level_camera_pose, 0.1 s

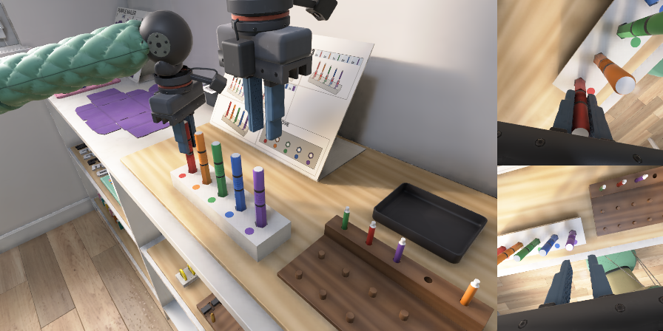R 10 186 364, 0 100 0, 65 0 -76, 24. L -147 315 551, 0 100 1, -42 1 -91, 17. Camera 435, -4 56 83, 100 6 0
R502546341500600500565500424024 L463579388500600501458501409017

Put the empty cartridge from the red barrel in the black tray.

L463579388500600501504501400011
